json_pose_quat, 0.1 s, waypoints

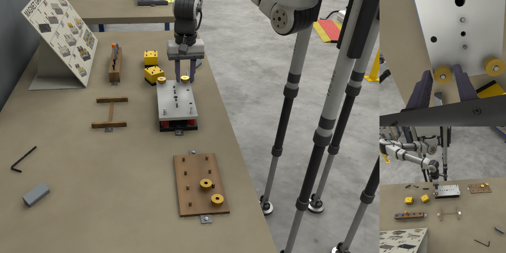R 578 37 68, 0 0 -100, 100 5 0, 35. Base. Camera 688 1062 608, -10 -81 -58, -99 11 2
{"arm": {"position": [0.578, 0.037, 0.068], "rotation": [0.001, -0.690, -0.724, -0.001], "gripper": 0.035}, "base": [0.000, 0.000, 0.000]}

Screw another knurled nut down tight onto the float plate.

{"arm": {"position": [0.579, 0.037, 0.068], "rotation": [0.000, -0.497, -0.867, 0.000]}, "base": [0.001, 0.000, 0.000]}
